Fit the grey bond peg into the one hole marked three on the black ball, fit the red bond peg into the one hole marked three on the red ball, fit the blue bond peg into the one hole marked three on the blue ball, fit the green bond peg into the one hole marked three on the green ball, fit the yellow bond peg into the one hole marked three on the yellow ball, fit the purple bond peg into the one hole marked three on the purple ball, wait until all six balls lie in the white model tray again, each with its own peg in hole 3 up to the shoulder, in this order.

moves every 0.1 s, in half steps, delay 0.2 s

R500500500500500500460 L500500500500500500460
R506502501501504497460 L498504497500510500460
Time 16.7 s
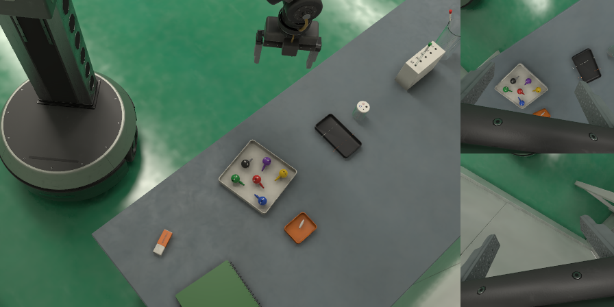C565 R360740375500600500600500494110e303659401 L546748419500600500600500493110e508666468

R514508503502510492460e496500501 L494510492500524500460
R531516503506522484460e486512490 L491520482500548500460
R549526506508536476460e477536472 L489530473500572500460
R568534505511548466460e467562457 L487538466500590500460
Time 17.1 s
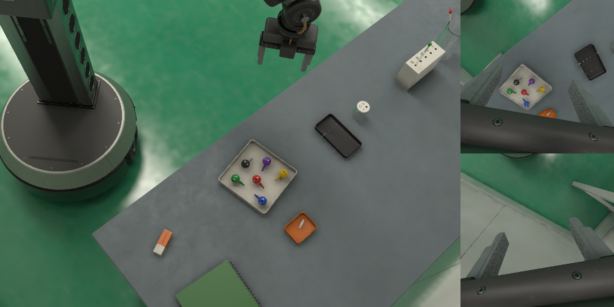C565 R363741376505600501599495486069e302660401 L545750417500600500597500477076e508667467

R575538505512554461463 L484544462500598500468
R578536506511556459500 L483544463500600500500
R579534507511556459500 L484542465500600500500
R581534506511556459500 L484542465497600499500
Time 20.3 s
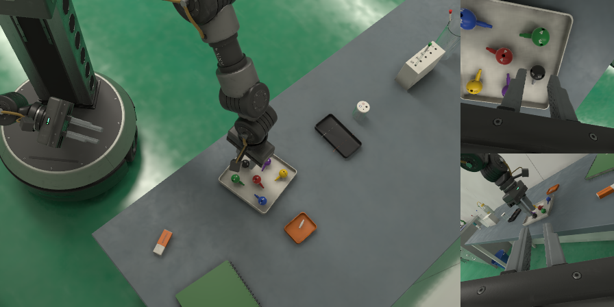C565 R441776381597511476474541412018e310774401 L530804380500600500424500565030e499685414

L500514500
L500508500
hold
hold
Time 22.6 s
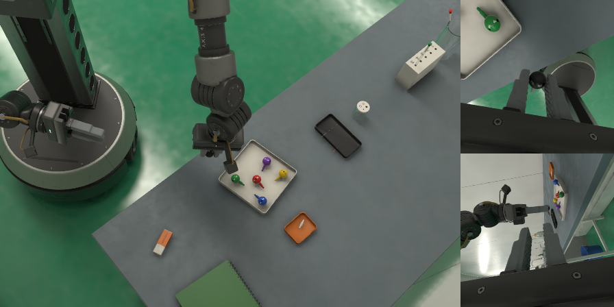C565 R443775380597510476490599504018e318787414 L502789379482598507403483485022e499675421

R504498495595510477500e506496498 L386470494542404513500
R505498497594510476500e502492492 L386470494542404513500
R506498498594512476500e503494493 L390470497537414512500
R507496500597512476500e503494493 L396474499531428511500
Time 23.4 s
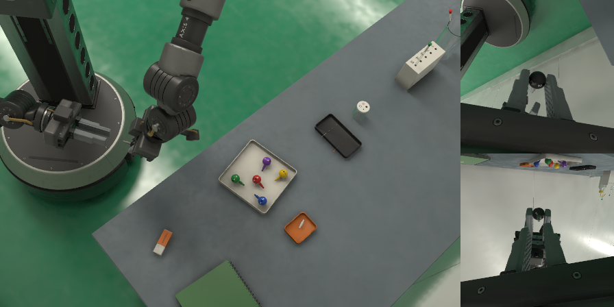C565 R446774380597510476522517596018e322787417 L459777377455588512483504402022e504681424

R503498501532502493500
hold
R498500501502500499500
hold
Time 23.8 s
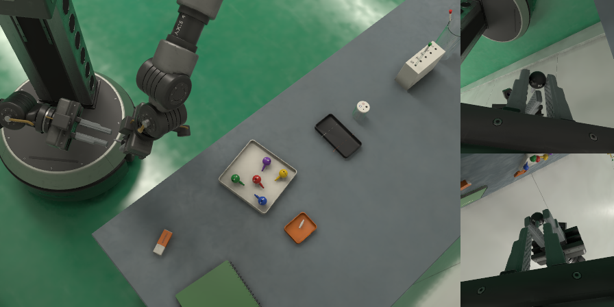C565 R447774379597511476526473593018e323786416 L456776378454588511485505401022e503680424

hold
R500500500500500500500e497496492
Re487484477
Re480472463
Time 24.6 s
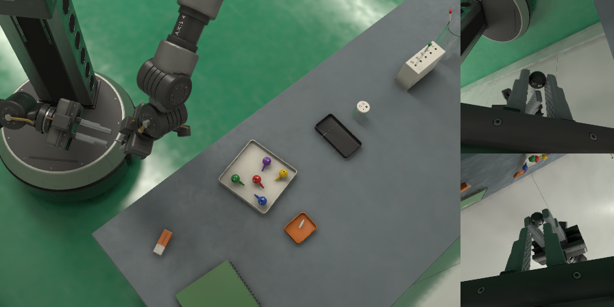C565 R447774379597511476526472593018e319780408 L456777377454588511485505401022e503680424

R520498494501494502500e517474482
R523500494501496502500
R521502496
R517500496
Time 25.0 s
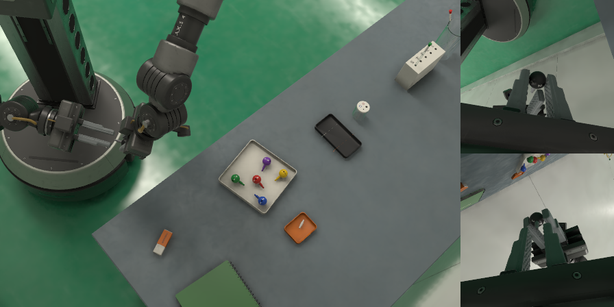C565 R450774378597511479523472593018e321775404 L456777377454588511485505401022e503680424

R509500499
hold
R500500500
hold
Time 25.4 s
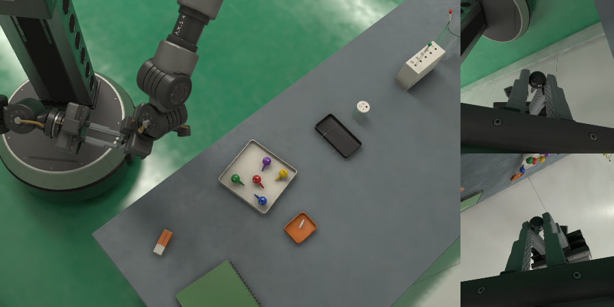C565 R453774378597512480523472593018e324774404 L456777377454588511485505401022e503680424

hold
R500500500500500500482
hold
hold
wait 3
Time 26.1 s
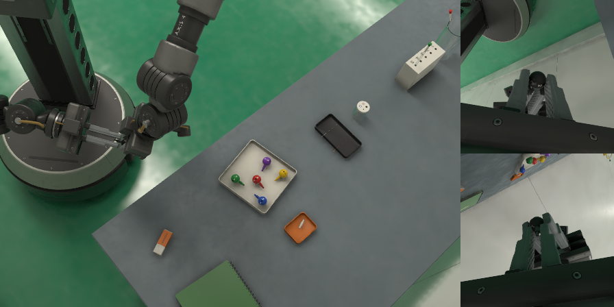C565 R453774378597512480523472593006e324774404 L456777377454588511485505401022e503680424

hold
hold
L500500500500500500515
L500500500500500500513
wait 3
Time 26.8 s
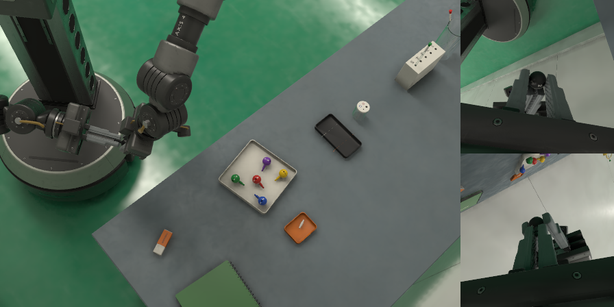C565 R453774378597512480523472593005e324774404 L456777377454588511485505401030e503680424

hold
R498498501489498502500
R499498503470496506500 L498500501499500503500
R501498502446494512500 L498500501501502504500
R501500502418490518500 L500500500501502509500
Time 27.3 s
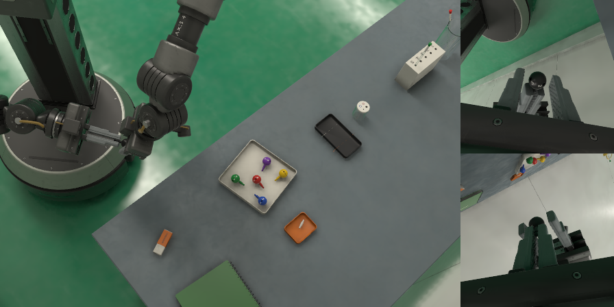C565 R453774378597512480523474594005e323774404 L456777377454588511485505401035e503680424

R499500503401488521500e493448464 L500498500501502512500
R499502503395486522500 L500498500498504516500
R501502504393486523500 L500498500499504517500
R501502504393488523500 L500500500501504519500
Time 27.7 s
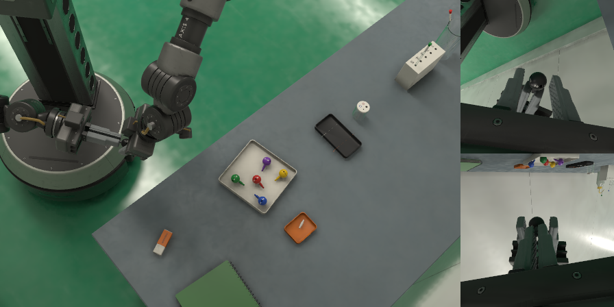C565 R453774378597512480517526595005e322767399 L455777377449585512484504401035e505682425

R499502503393488523500e508442473 L500500500501504519500
R498502501393488523500 L498500501500502514500
R498502501402488522500 L500498500499502513500
R499502503423490518500e514456488
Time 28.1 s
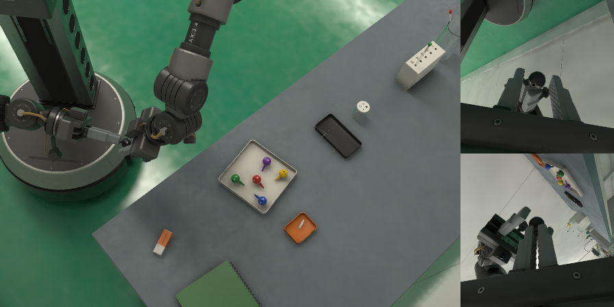C565 R453774379597512480500586551005e323756393 L456777377439578513481502402035e507686426

R500500500449494510500 L498500501501500504500
R499500498474496505500 L498500501
hold
R500498500500500500500
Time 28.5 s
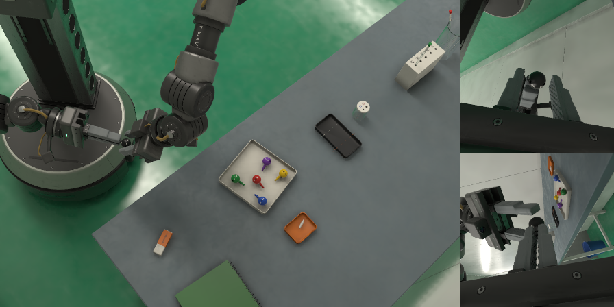C565 R453775379597512480487599497005e325746390 L456776377435575514480500402035e508688426

hold
hold
hold
L500500500500500500465
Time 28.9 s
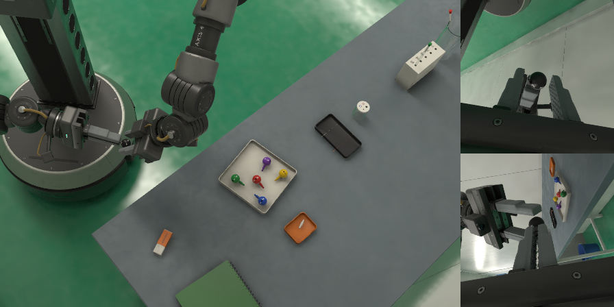C565 R453775379597512480487599493005e326746390 L456776377434574514480501402035e508688427

hold
R498500501
hold
hold
R494500502
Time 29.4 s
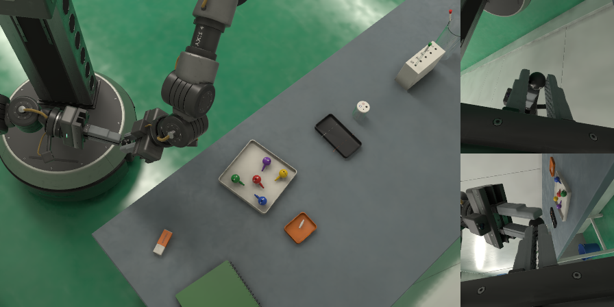C565 R453775379597512480487599494005e326746390 L456776377434574514480500402022e508689427

R487498502
R479498504
R470496506
R470496506
R477496506
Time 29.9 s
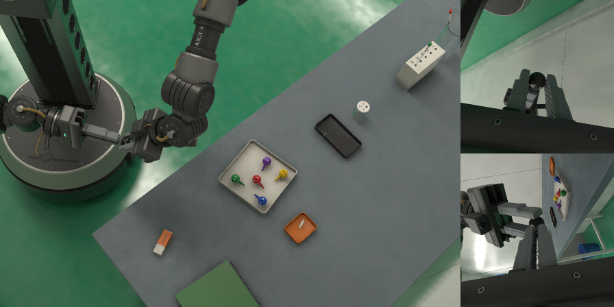C565 R452775379597512480487599494005e324746389 L455776378434574514480501402022e508689427

R485498503 L498498501489512502500
L500500500477528506500
L500500500456550510500
L500500500440568514500
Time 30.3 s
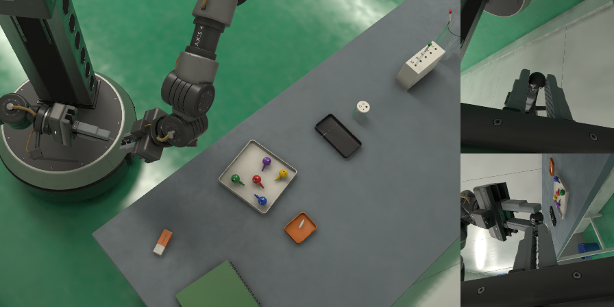C565 R447774380597512480487599494005e319746388 L456776377435574514478498403022e508688427

L498498501429578516500
L498498501426582516500
L498498501426582516500
L500500500426584516500
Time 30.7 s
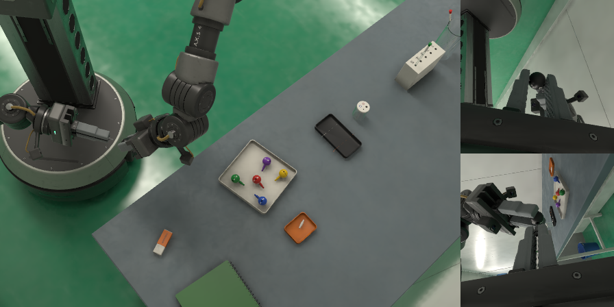C565 R446774380597512480487599494005e319746388 L456776377434574514437456435022e506684425

L500500500427584517500
L499500498427582517500
R500500500 L500500500426582516500
R503500501 L498500501426582516500
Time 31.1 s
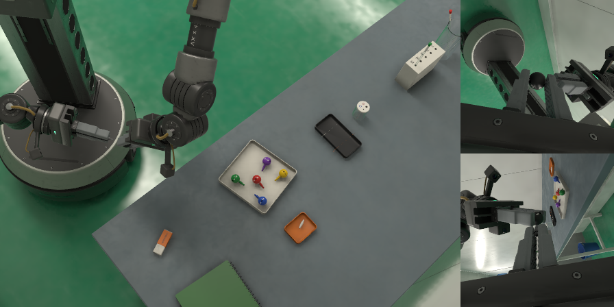C565 R446774380597512480487599494005e319746388 L456776377434574514426433508022e503680423

R504500499 L498498501426582516500
R504500499 L498500501427584517500
R507500500e510494501 L500500500427584517500
R507500500 L500500500429582516500
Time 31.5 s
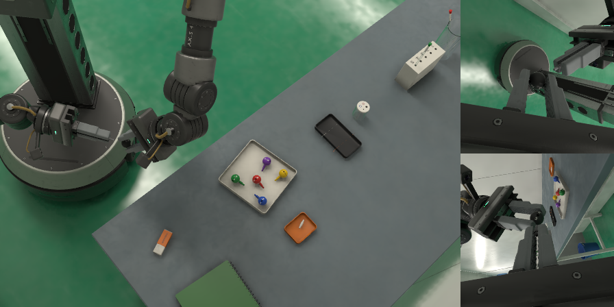C565 R447774380597512480487599494005e319746388 L455776377434574514452445568022e500678421

R506500498 L500500500437570513500
R503500498 L501500502452554511500
L498498501473532506500
hold
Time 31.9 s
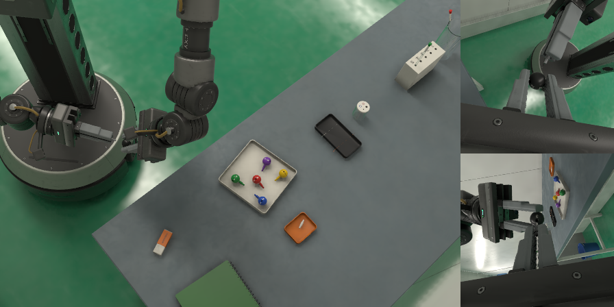C565 R448774380597512480487599494005e321745388 L456776377434574514505486599022e496675418

L500500500498502501500
L500500500
hold
R501500502
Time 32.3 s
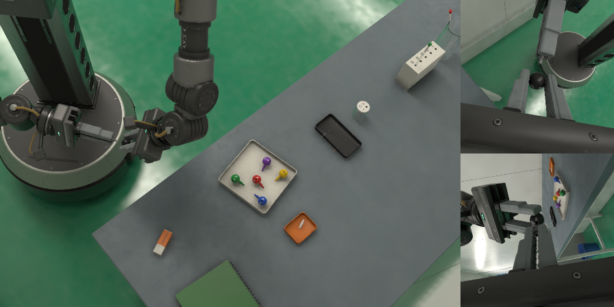C565 R449774380597512480487599494005e321745388 L456776377434574514519498598022e496674417

R504500499
R507500500
R511500498
R512502499
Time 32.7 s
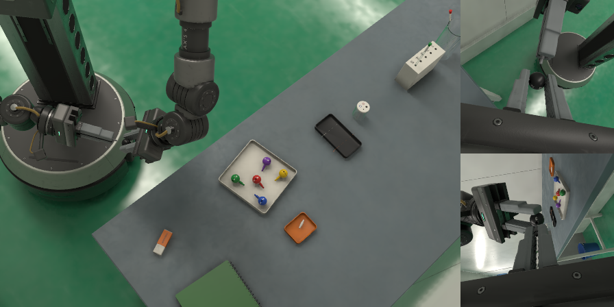C565 R449774380597512480487599494005e322745388 L455776377434574514519498598022e496674417

R513502498
R512500499
R511500498
R508500497
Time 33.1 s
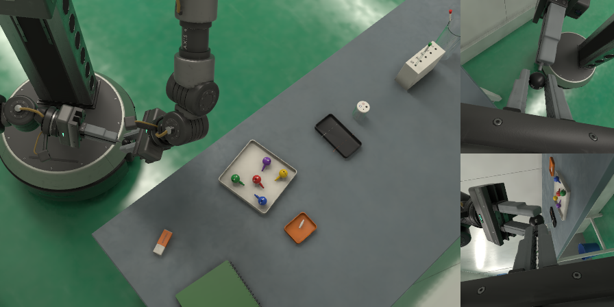C565 R452775379597512480487599494005e324746389 L456776377434574514519498598022e496674417

hold
hold
R506500498
R511500498
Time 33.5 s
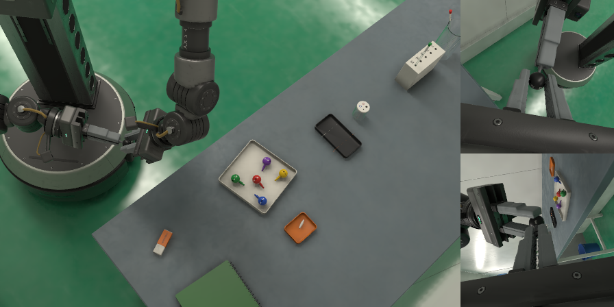C565 R453775379597512480487599494005e325746390 L456776377434574514519498598022e496674417

R513500498
R513500498
hold
hold
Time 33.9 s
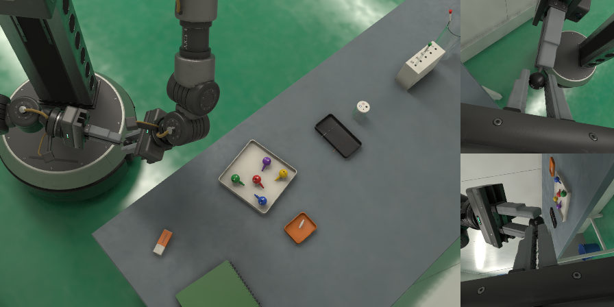C565 R454775379597512480487599494005e326746390 L457776377435575514519498598022e496674417

hold
R503500501
R498500501
R494500502
R492500503
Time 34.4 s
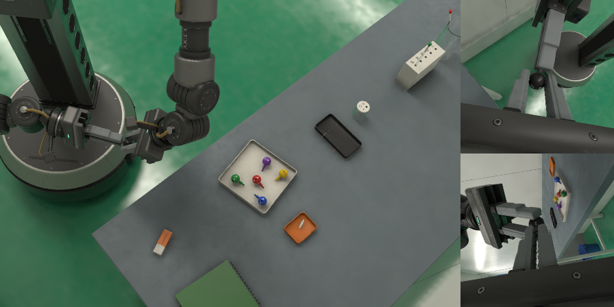C565 R454775379597512480487599494005e326746390 L456776377435574514519498598022e495674417

R494500502
hold
hold
R498500501500500500515
R498500501500500500513
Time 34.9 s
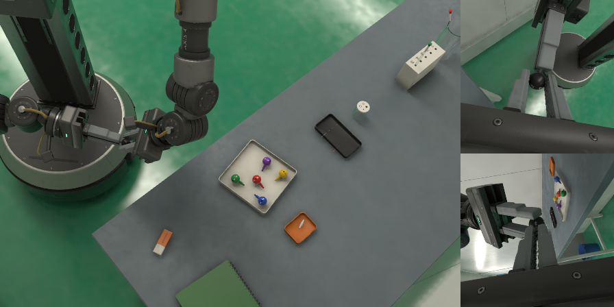C565 R453775379597512480487599494005e325746390 L455776377434574514519498598022e496674417

hold
hold
R494498502 L507500500
R485498503 L521502496
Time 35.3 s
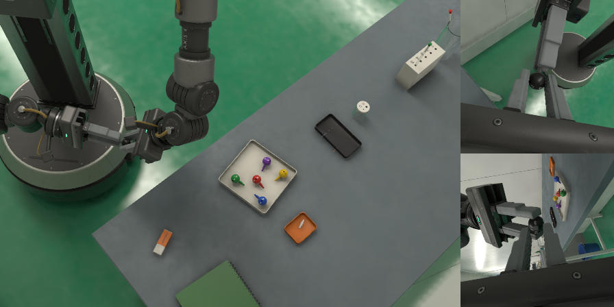C565 R453775379597512480487599494018e325746390 L456776377434574514519498598022e496674417

R473496506 L540508495509484492500
R460494508e462490487 L557516496527456479500
R458494509e462488487 L568520498541432468500
R466496506 L569520499547422462500
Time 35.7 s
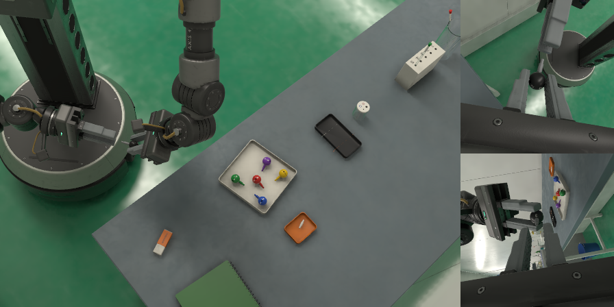C565 R449775380597512480487599494018e322746389 L461778377436576513511493599022e496675418

R480496506 L569520502548418461500
R491498504 L567522503548416461500
R498500501 L567522503545414463500
L569522502540412463500
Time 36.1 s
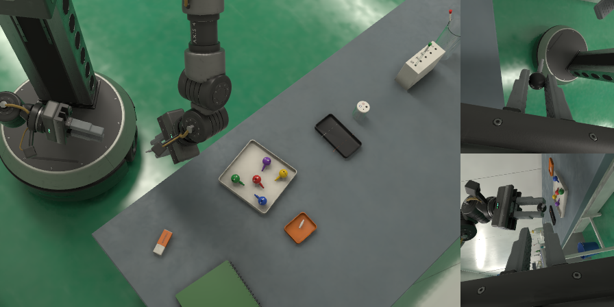C565 R443774381597512480487599494018e316745387 L475782377451587508454466582022e497673420

L569520502534410465500
L566520502527408465500
L567520503522406464500
L569520502519404463500
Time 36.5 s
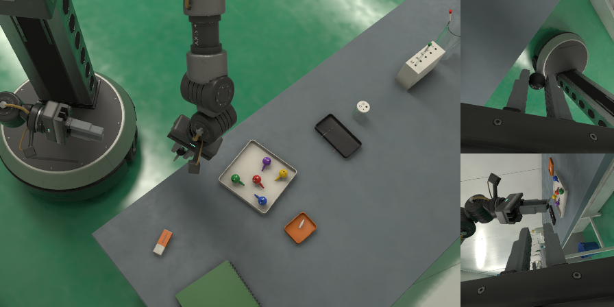C565 R443774381597512480487599494018e316745387 L491787377470595507407470520022e498674421

L569518502517406464500
L569518502514404467500
L569518502507402467500
L569518502498402468500
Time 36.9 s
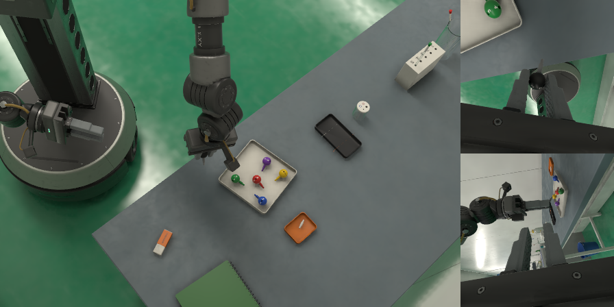C565 R443774381597512480487599494018e316745387 L505791378490599506412494453022e500677421

L567518503492402467500e514518507
L567516503488402467500e511520502
L567518503486404468500
L566518502487406470500
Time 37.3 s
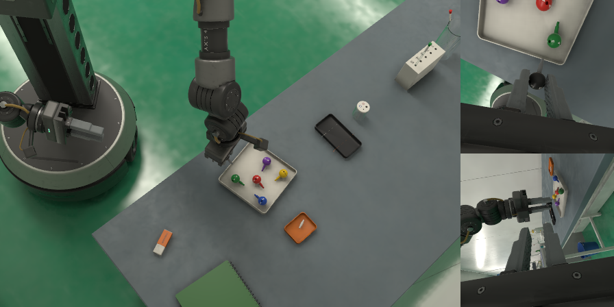C565 R443774381597512480487599494018e316745387 L517794379507600503455506411022e502680422

L554530502489422473500
L536548503492448481500
L518556502496474491500
L506546501498490497500
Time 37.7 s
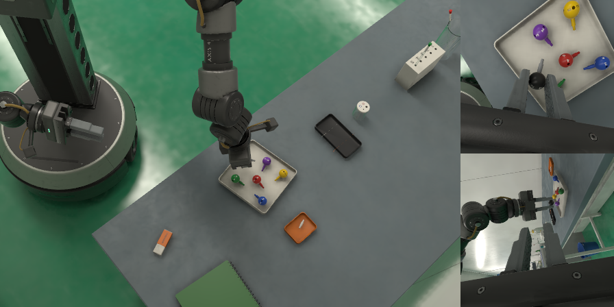C565 R443774381597512480487599494018e316745387 L529799379525597505513501401022e504686420

L500528500
L498516501
hold
L499502498
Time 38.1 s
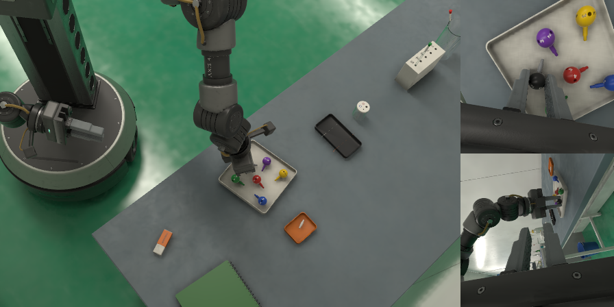C565 R443774381597512480487599494018e316745387 L531808379527596505521500402022e504693416

L500502500
hold
hold
hold
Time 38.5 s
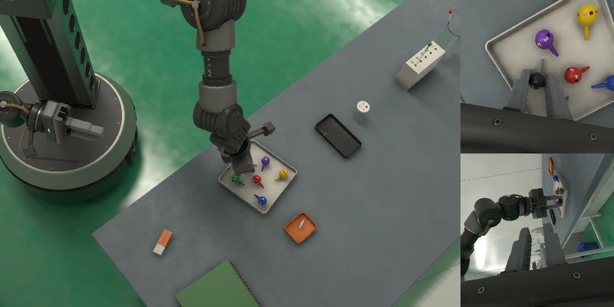C565 R443774381597512480487599494018e316745387 L531808379527596505521499402022e504694416

hold
L500486500
L497468499501502502500
L487444499502516506500
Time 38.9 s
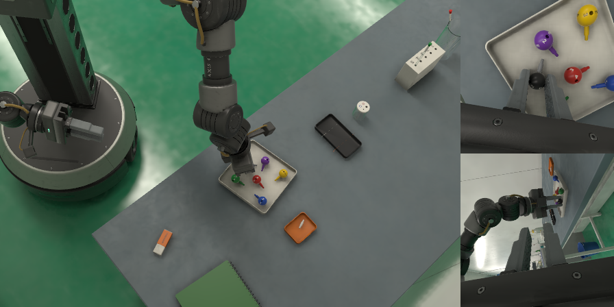C565 R443774381597512480487599494018e316745387 L531807379527596505521499402022e504693416

L471428500505536511500
L451438499509564521500
L434460498513586527500
L426478497516598531500
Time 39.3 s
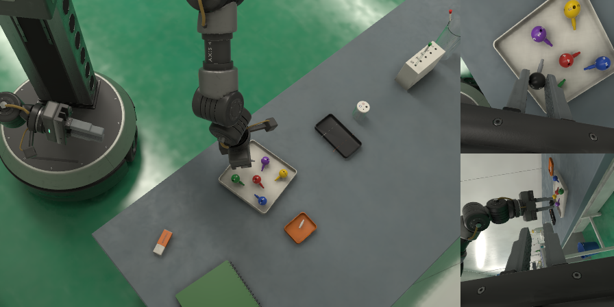C565 R443774381597512480487599494018e316745387 L526795379520598502497503400022e504684422

L424484498515600533500
L422484499511602534500
L423480501505600533500
L423478501496600534500e483474497
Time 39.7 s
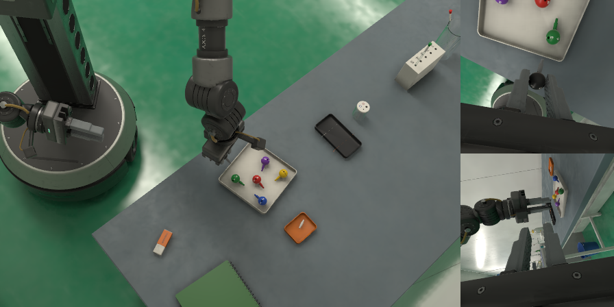C565 R443774381597512480487599494018e316745387 L512792378503600504439505421022e502679422

L422480499490600536500
L422482499486600536500
L422482499481600537500
L425480499477598537500
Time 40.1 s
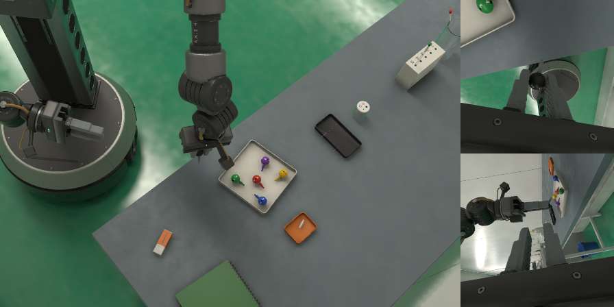C565 R443774381597512480487599494018e316745387 L497788378483598506403484480022e498674421

L423478501472598538500
L422478499467594537500
L424478498460592537500
L426478497453588538500
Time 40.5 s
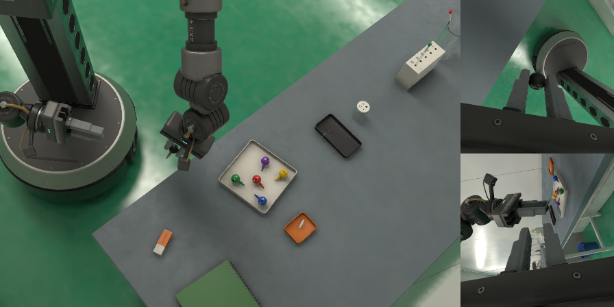C565 R443774381597512480487599494018e316745387 L481784378463593508421464549022e497672421

L425478499452586539500
L425478499450584540500
L428478500452582539500
L442484500461564531500
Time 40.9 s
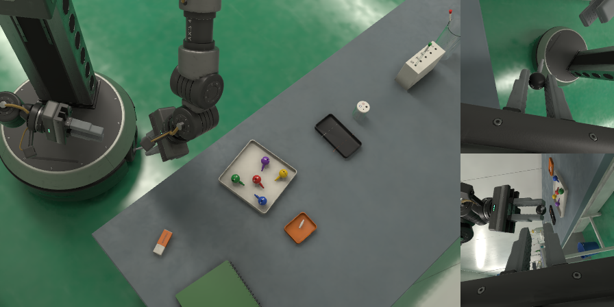C565 R443774381597512480487599494018e316745387 L466779377445583508475474593022e497672421

L462488501473544521500
L481494501486522512500
hold
L500500500500500500500
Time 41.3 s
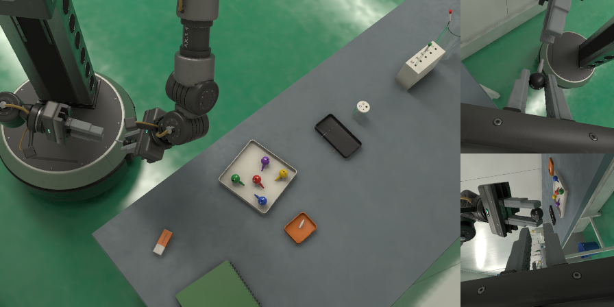C565 R443774381597512480487599494018e316745387 L456776377435574514518498598022e497675418

hold
hold
R506500498500502500500
R515500497501504502500
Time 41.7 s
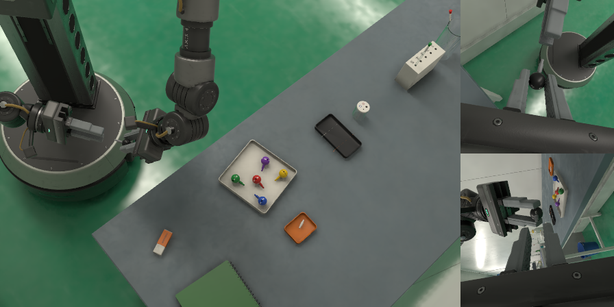C565 R443774381597512480487599494018e316745387 L456776377434574514519499598022e497675418

R529502497501506504500
R537502494499506506500
R538504492501504504500
R531502492
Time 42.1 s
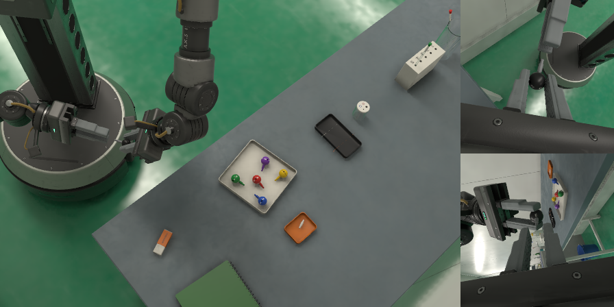C565 R447774380596514477485599494018e319745388 L456776377434574514519499598022e497675418

R521502496
R512502497
hold
hold
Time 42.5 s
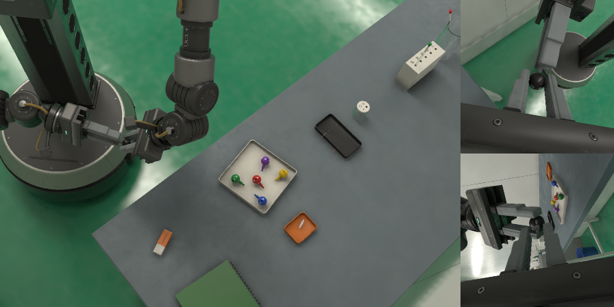C565 R453775379596515476483598495018e325745389 L456776377434574514519499598022e497675418

hold
R500500500500500500482
hold
hold
hold
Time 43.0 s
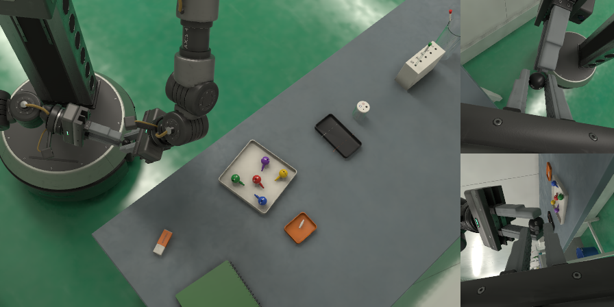C565 R453775379596515476483598495007e326745390 L456776377434574514519499598022e497675418

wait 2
R504500499
R508500497
R512500497
R515502497
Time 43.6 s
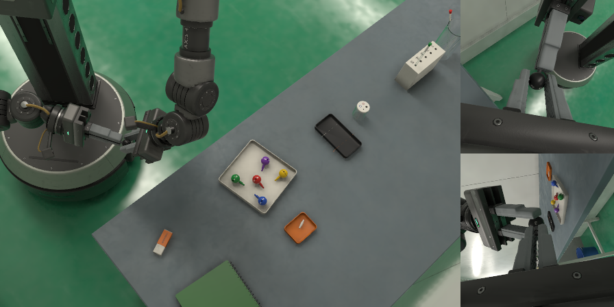C565 R454775379596515476483598495005e326745390 L456776377434574514519499598022e497675418

hold
R509500499 L491498504
hold
hold
